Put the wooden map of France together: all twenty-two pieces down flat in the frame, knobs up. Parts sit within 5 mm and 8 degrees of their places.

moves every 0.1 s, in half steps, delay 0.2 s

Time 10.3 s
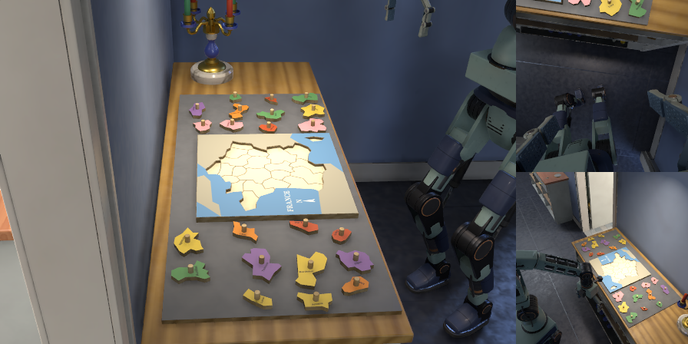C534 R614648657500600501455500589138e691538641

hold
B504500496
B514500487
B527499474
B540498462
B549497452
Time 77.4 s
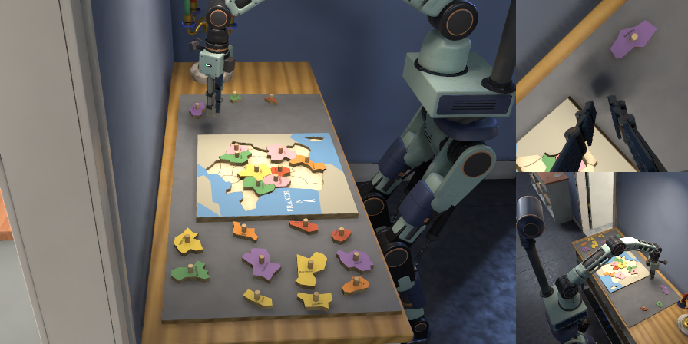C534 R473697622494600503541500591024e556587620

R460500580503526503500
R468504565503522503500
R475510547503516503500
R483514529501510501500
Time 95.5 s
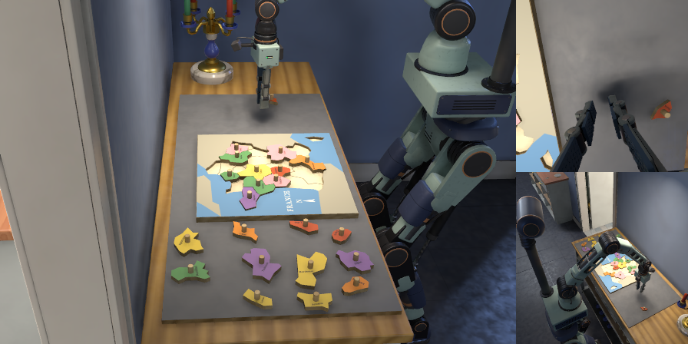C534 R511697637499600500472500596024e572565634

R527500595500470500500
R521504573500478500500
R513510553501484499500
R507516534501490499500
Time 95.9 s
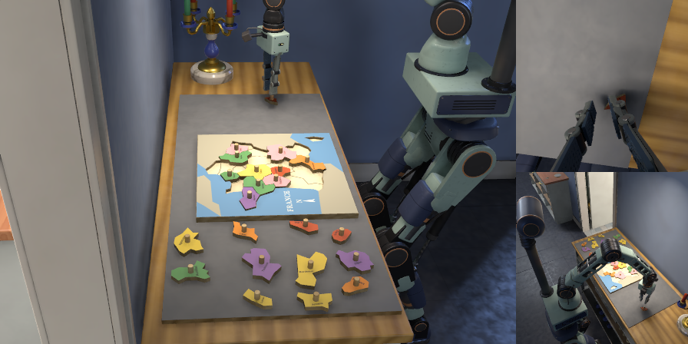C534 R517697660499600500450500587024e576564648

R502518514
R501514504500498500500
hold
hold
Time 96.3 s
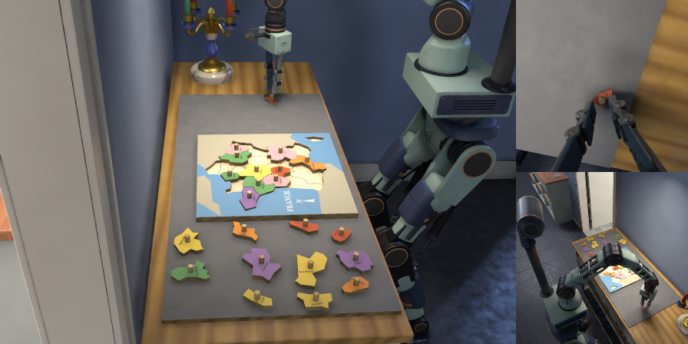C534 R519700666500600500445500583024e576565653

hold
R500514500
R500526500
R500528500
R500520500501500501476
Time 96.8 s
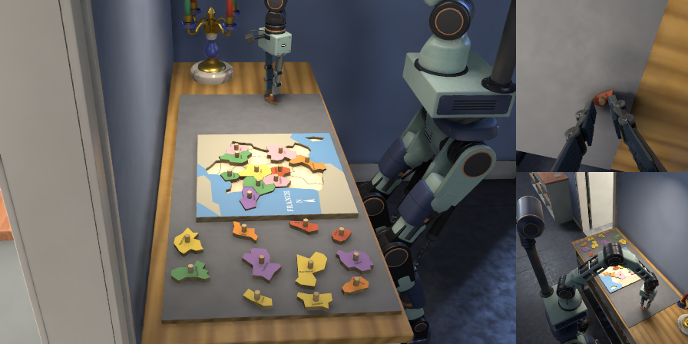C534 R519702666500600500444500583024e575567654

R500512500
R500504500500500500500
hold
hold
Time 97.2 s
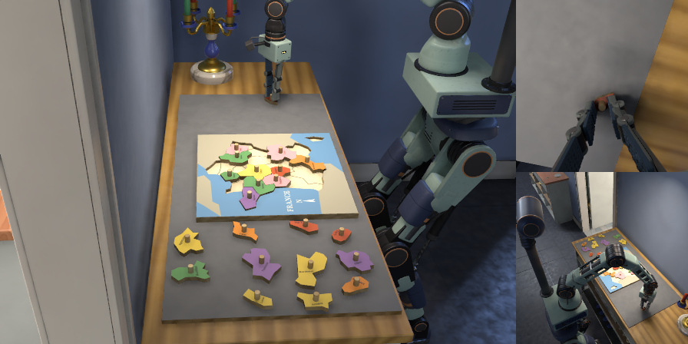C534 R519706666499600500444499583018e573569654

hold
R500496500
R500476500
R501456499500502500500e523476498
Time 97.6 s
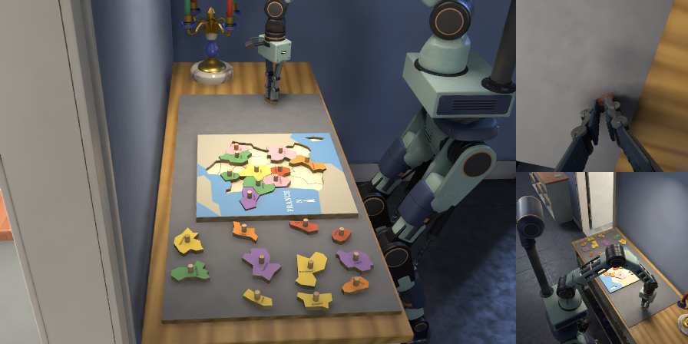C534 R519706666500600500444500583010e573569654

R503450492500508500500e524472494
R505454485500516500500
R511466471500530500500
R522476456499548499500
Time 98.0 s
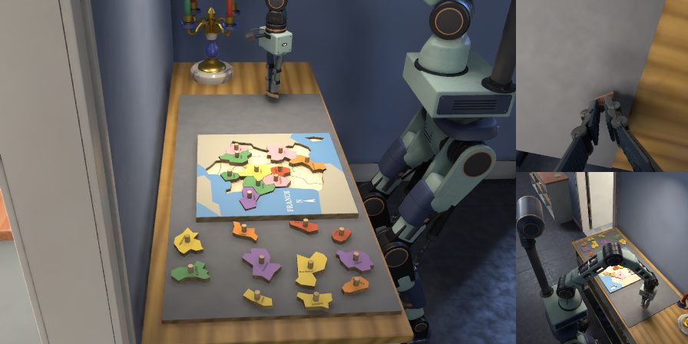C534 R519699665499600500447499585010e577564653

R528488442499564499500
R532496432501574499500
R533500426501580499500
R533500426500580500500
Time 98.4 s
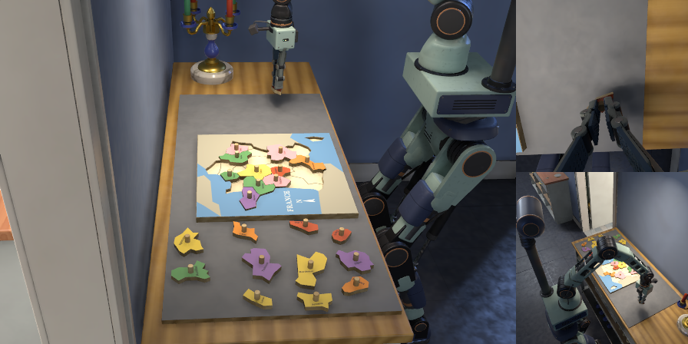C534 R523693656500600500478500598010e581558645

R533500429500580500500
R534500428499582499500
R534500428499582499500
R533500429500580500500
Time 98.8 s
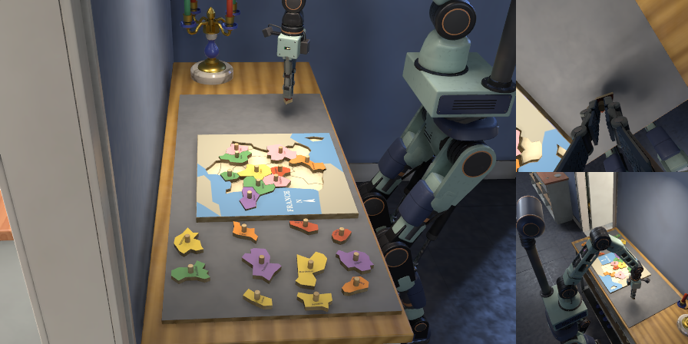C534 R530693640500600501538499593010e584554631

R533500429500580500500
R534500428500580500500
R534500428500580500500
R533500429500578500500
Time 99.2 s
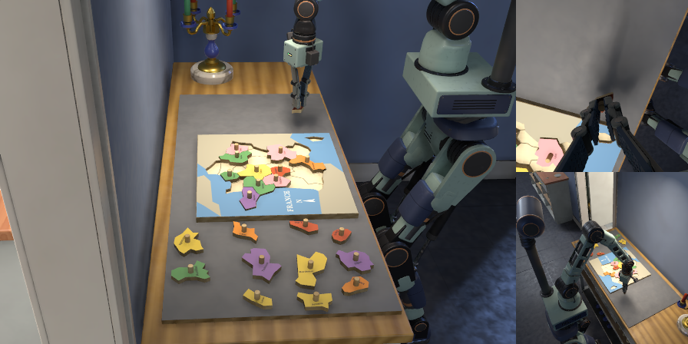C534 R538693624500600501585499553010e588552618

R528500436499570501500
R525502447499560501500
R519510461499546499500
R514522471499532499500
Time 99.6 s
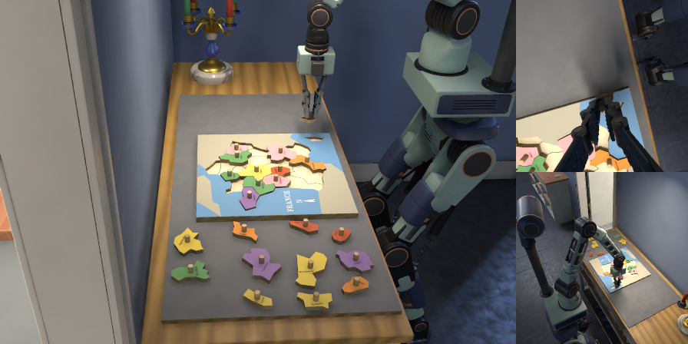C534 R545693609500600500600500498010e595551607

R506530486500516500500
R502528496
R500518500
hold
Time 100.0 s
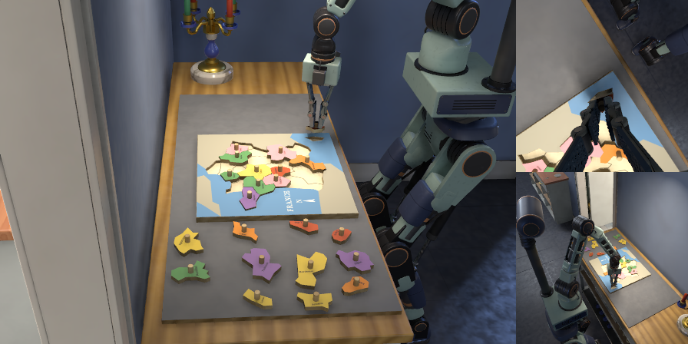C534 R548698602500600500596500473010e594553601

hold
hold
R500506500
R499510499
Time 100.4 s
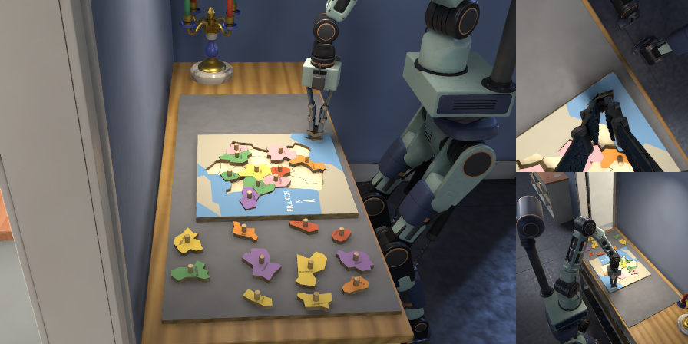C534 R548700602500600500596500473010e592554601

R499514499
R500516500
R500516500
R500516500
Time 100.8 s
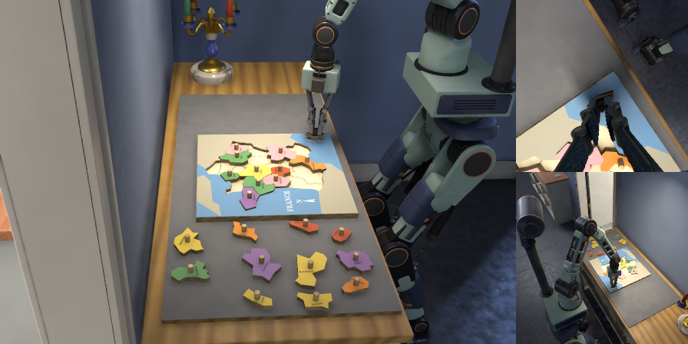C534 R548702602501600500596500473010e591555600

R500510500
hold
hold
R500500500500500500514
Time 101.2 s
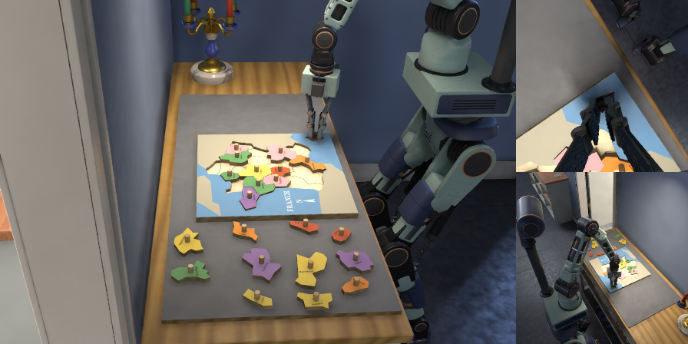C534 R548705602500600500596500473010e588557600

hold
hold
hold
R500488500
R500468500
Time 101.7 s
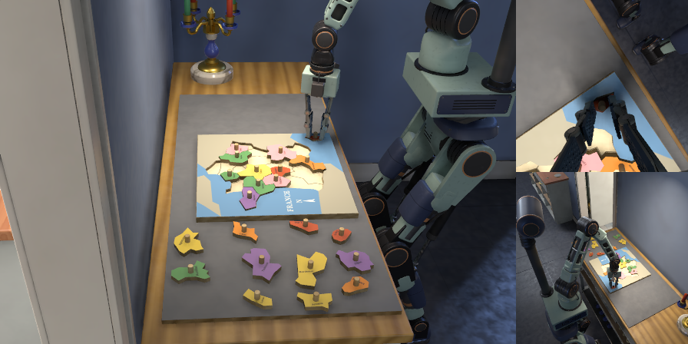C534 R548705602500600500596500473024e588557600

R503454500
R501454499
R500462500
R500474500
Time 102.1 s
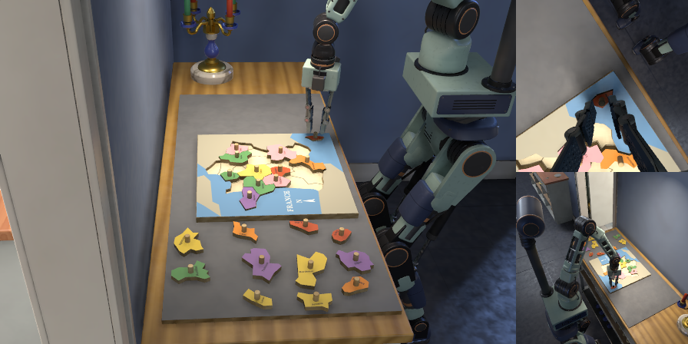C534 R548699602500600500596500473024e593554601

R500482500
hold
hold
hold
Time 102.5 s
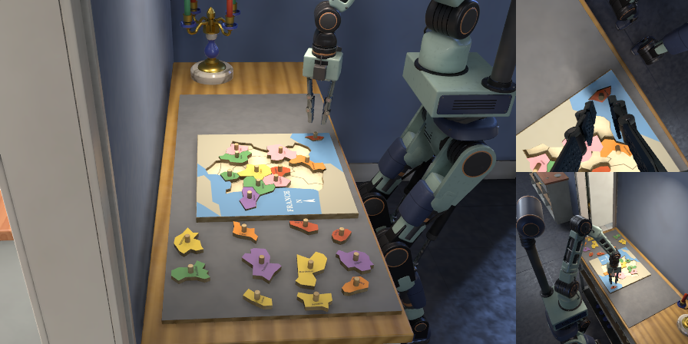C534 R548693602500600500596500473024e598550602

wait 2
B499501500
B499504500
B500508500
B501511500
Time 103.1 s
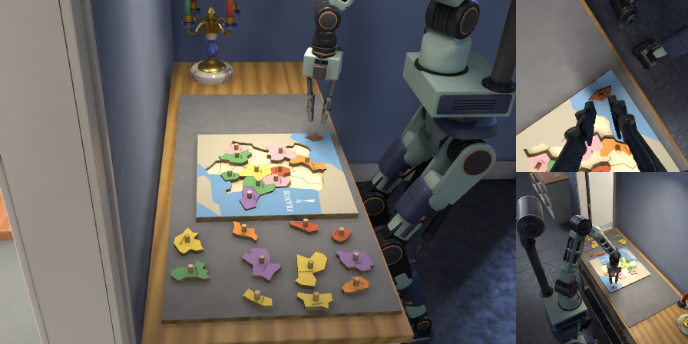C534 R548692602500600500596500473024e598550602

B501513500
B500516500
B500519500
B500522500
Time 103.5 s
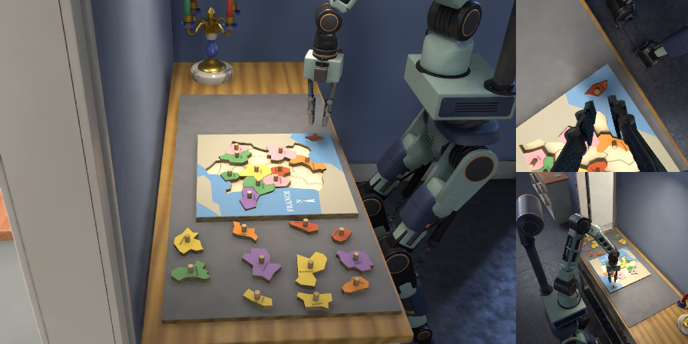C534 R549692598500600500596500473024e598550598

B500524500
B500526500
B501528500
B501530500
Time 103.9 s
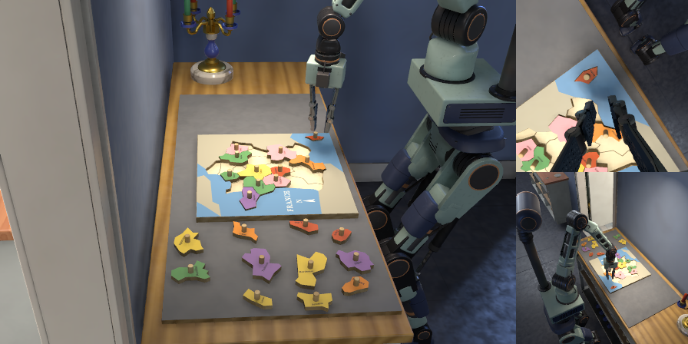C534 R549692589500600500596500473024e599550589

B500533499
B500534499
B500535500
B501537500
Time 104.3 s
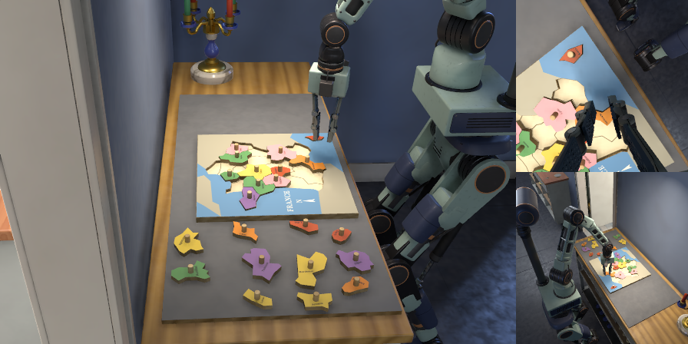C534 R550692576500600500596500473024e600550576

B501538500
B501538500
B500538500
B500540500
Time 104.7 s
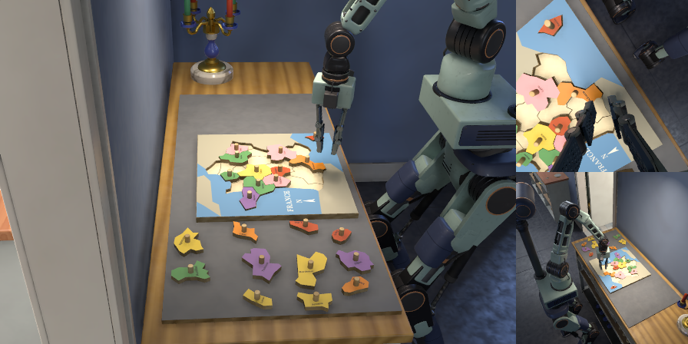C534 R551692560500600500596500473024e601550560

B500540500
B501539499
B501538499
B501538500
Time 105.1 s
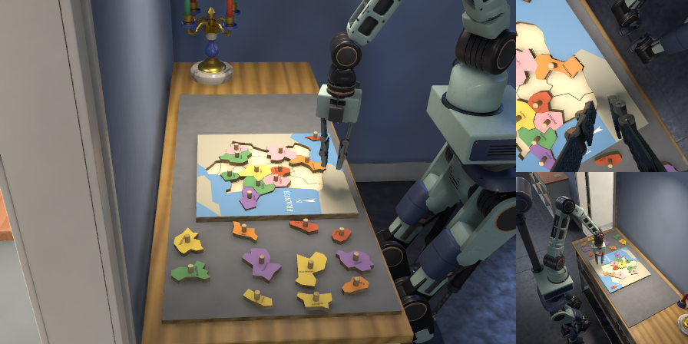C534 R553692542500600500596500473024e602550542

B500537500
B500536500
B500534500
B501533500
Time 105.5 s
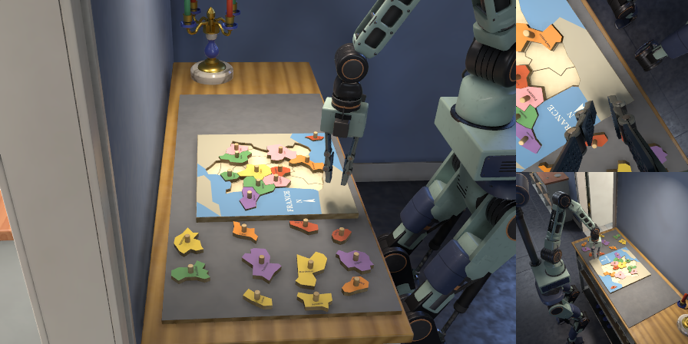C534 R553692526500600500596500473024e603550526

B501531500
B500530500
B500528500
R500500500 B500526499
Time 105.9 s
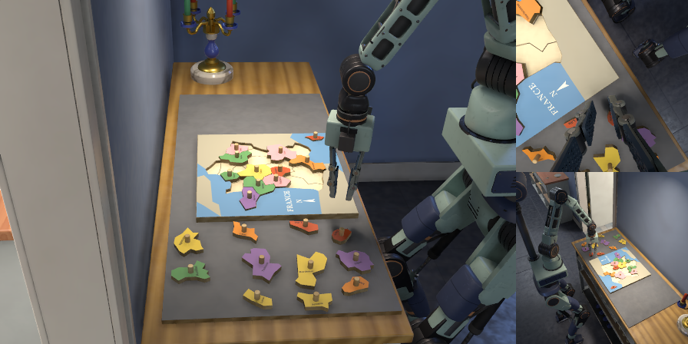C534 R554692511500600500596500473024e604550511

B500523499
B500520500
B501517500
B501515500
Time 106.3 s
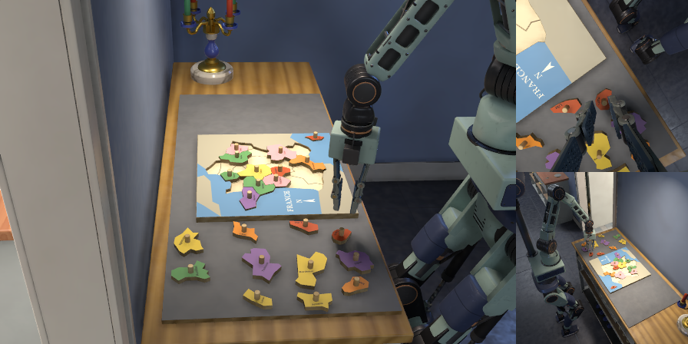C534 R555693500500600500596500472024e605550500

B500512500
B500509500
B500507500
hold
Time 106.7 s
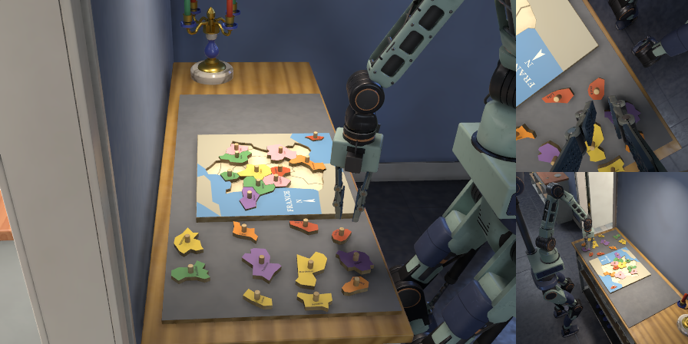C534 R555693493500600500596500473024e605550493

hold
hold
hold
hold
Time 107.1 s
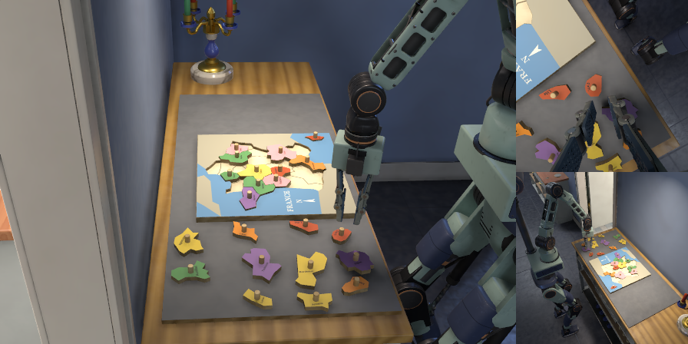C534 R556692491500600500596500473024e606550491

R500500500500492500500
R499502501500482500500
R500504503500466500500
R500506506500448500500
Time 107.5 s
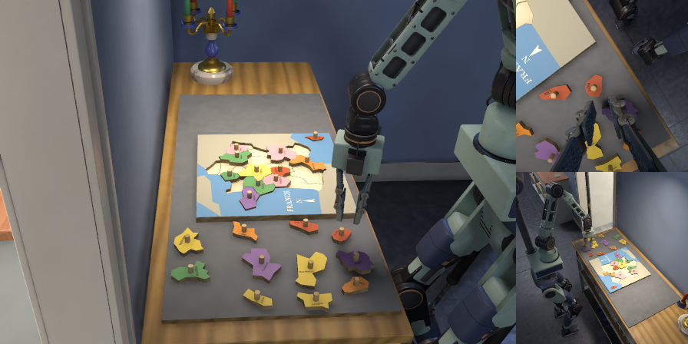C534 R556692491500600500597500475024e606550491

R498506507500430500500
R497508506500416500500
R497508506500414500500
R498508507500412500500
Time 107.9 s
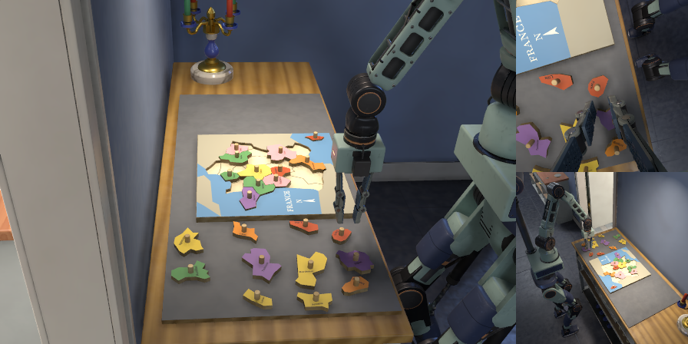C534 R555694492500600500599500513024e604550495

R500508506500414500500
R500508506500412500500
R498508507500414500500
R498508507500412500500
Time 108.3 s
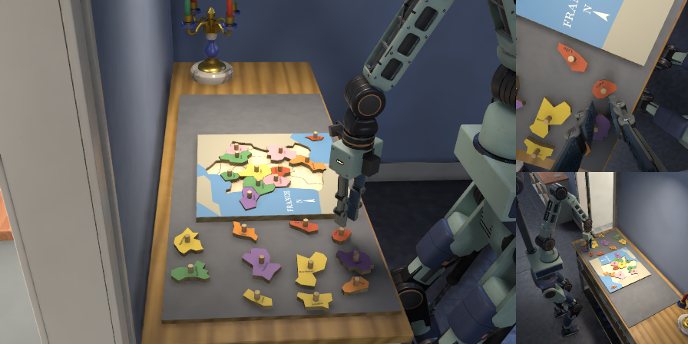C534 R555695494500600500570500571024e601551500

R498508507499414499500
R498508507499414499500
R498510507500412500500
R500508506500416500500
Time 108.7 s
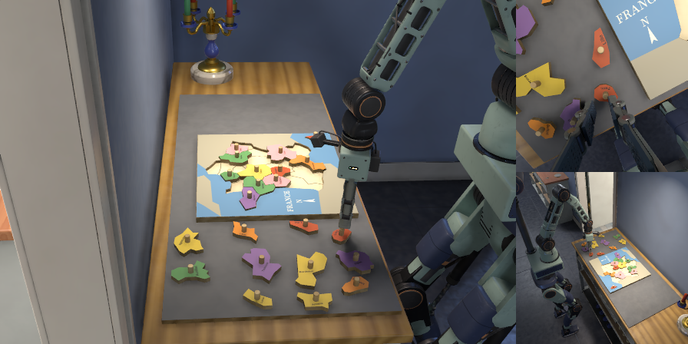C534 R555697495500600500511500599024e597551506

R498506504500426500500
R497506506500436500500
R498508504500452500500
R500508503500466500500
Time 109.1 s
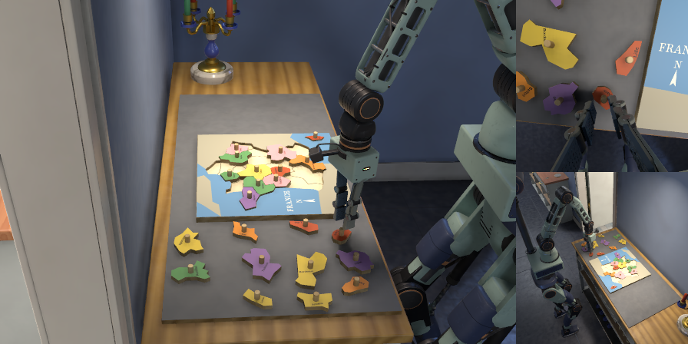C534 R554699496500600500450500587024e595553512

R500506500500482500500
R500506500
hold
R500502500500500500500
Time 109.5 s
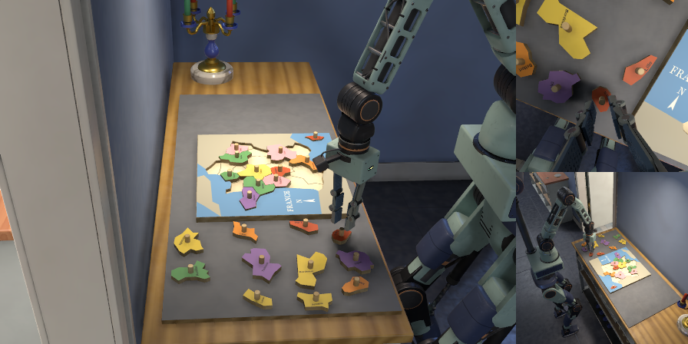C534 R554700497500600500428500570024e593554514

hold
hold
R501514501
R501526501
R500528500
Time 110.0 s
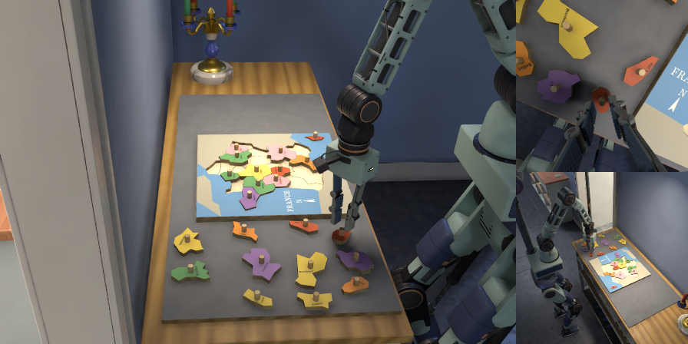C534 R554701497500600500428500569024e592554514

R500520500500500500475
R501510501
R500504500
hold
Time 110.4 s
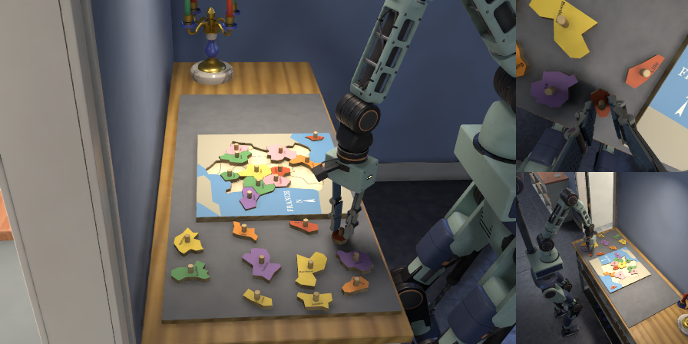C534 R554706497500600500428500570024e588557513

hold
hold
R500496500
R500476500
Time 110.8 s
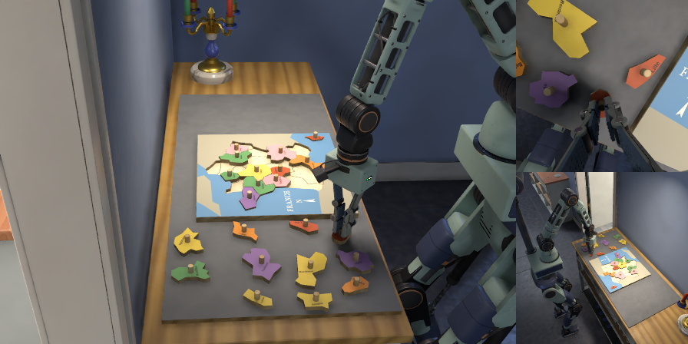C534 R554707497500600500428500570010e588557513

R499456501
R494450505500506500500
R485454514500518500500
R472464529500536500500
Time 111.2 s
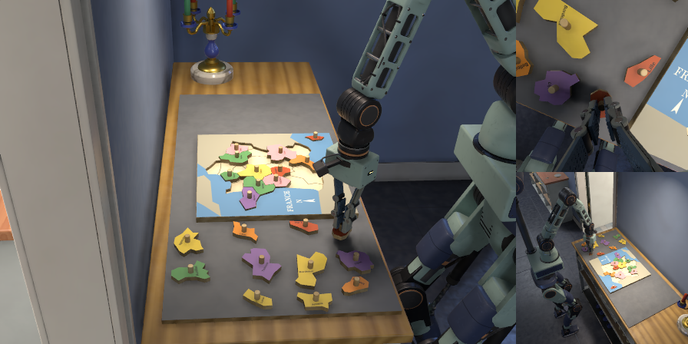C534 R554702497500600500428500570010e592554514

R460478545500552500500
R444490560500570500500
R436498572500582500500
R435500574500586500500
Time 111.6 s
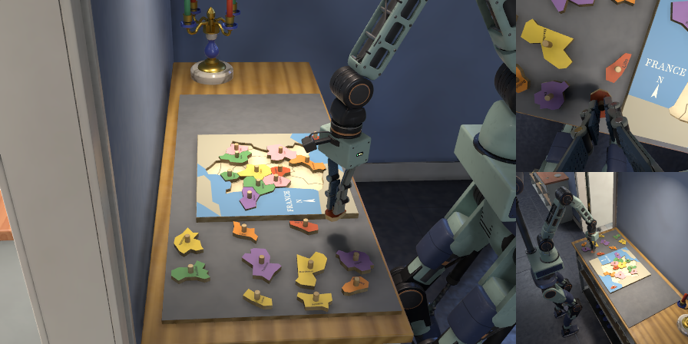C534 R548694503500600500448500585010e596551517

R433500572501586501500
R432500574503586500500
R432500574501586501500
R433500572501586501500
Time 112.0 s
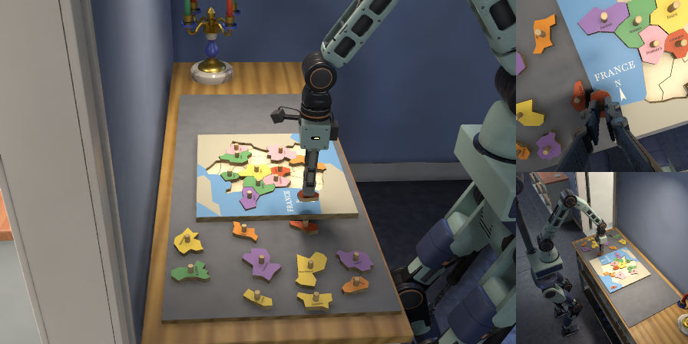C534 R534693519500600499510501599010e590556519

R433500575501588501500
R433500572501586501500
R432500574501588501500
R432500574501588501500
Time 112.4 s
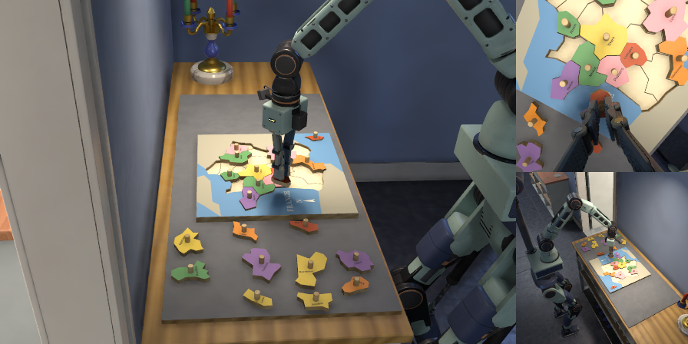C534 R519693535501600500570500572010e581563520

R435500571501584501500
R441500566501576501500
R448502556501566501500
R463510540501550501500
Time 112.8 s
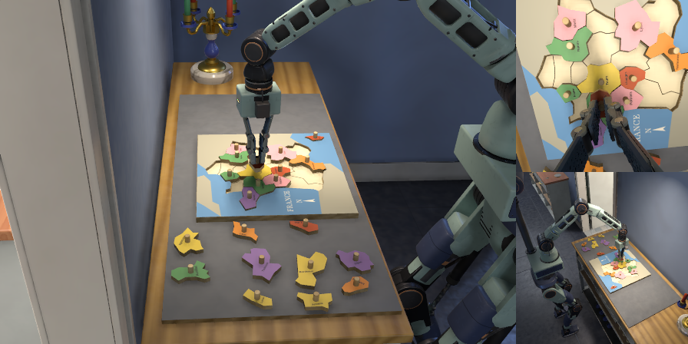C534 R505693551501600500599499514010e571575522

R475520526501534501500
R488528514500516503500
R495528507500506503500
R499518501
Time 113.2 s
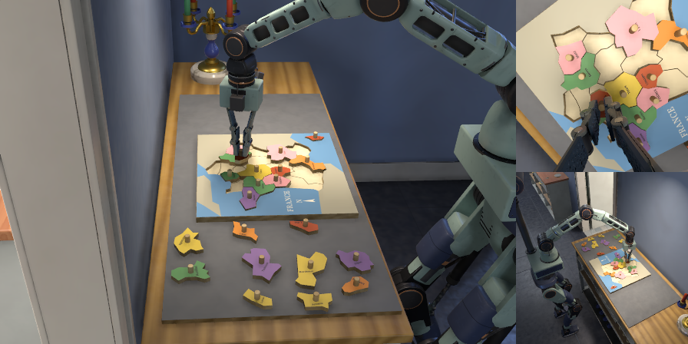C534 R496696561501600500597499474010e565585525

R499506499
hold
hold
R500506500
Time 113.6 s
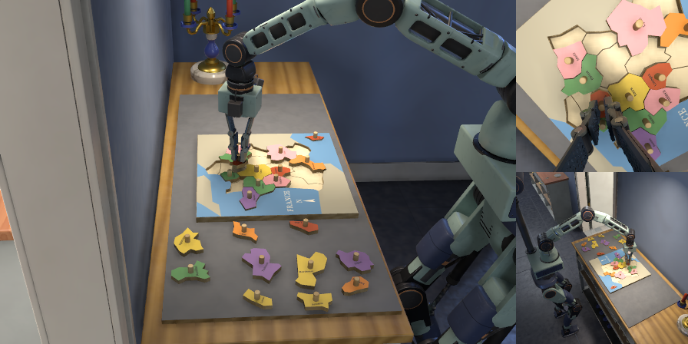C534 R495700562500600500596500472010e564587526

R499512499
R499514499500502500500
R500514500
R500518500
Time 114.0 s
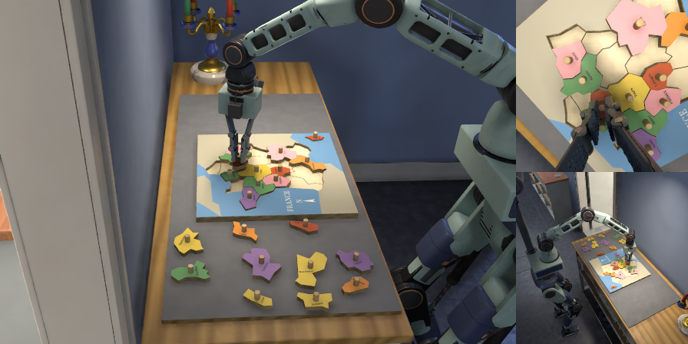C534 R495701562500600500596500472010e563588526

R500518500
R500510500
hold
hold
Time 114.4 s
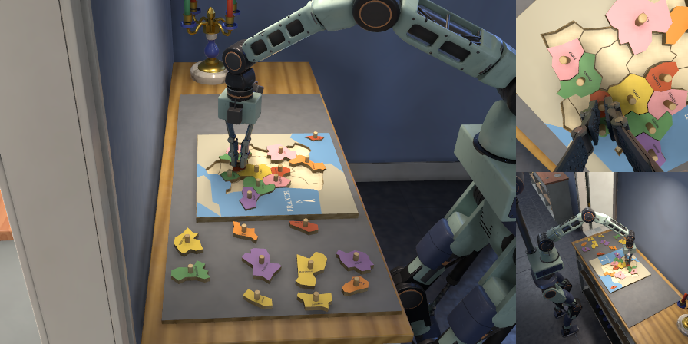C534 R495705562500600500596500471010e562590526

R500500500500500500514
hold
hold
hold
